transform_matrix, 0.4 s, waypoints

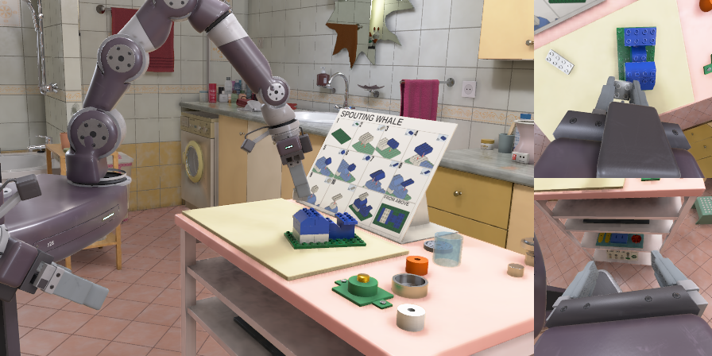R 274 -212 93, 42 70 -58, 87 -49 5, 94. L 466 352 119, 31 10 -95, 25 -97 -2, 30. Base. Camera 692 -800 391, -25 94 -21, 96 26 2
right matrix: 0.252 0.871 0.422 0.274 0.524 -0.489 0.697 -0.212 0.814 0.045 -0.580 0.093; gripper: 0.094
left matrix: 0.918 0.246 0.312 0.466 0.227 -0.969 0.097 0.352 0.326 -0.019 -0.945 0.119; gripper: 0.030
base: 0.000 0.000 0.000

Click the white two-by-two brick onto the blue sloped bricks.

right matrix: 0.251 0.871 0.422 0.274 0.524 -0.489 0.698 -0.212 0.814 0.045 -0.579 0.093
left matrix: 0.837 0.427 0.343 0.497 0.391 -0.904 0.171 0.323 0.384 -0.009 -0.923 0.112; gripper: 0.020
